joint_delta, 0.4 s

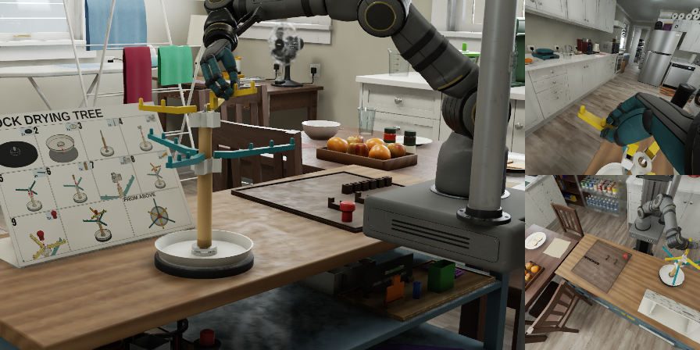R joints -55 39 -34 65 70 99 -58, 329 381 335, -60 -3 -80, -9 100 4, 7, tips 13 31 105, 17 50 105, 4 50 105. Torso joints 580. Base. Camera -714 1361 495, 68 -70 -21, -71 -70 2

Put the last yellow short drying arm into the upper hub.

R487501485517502491490493t500516494i500490496m500493498 B500500500
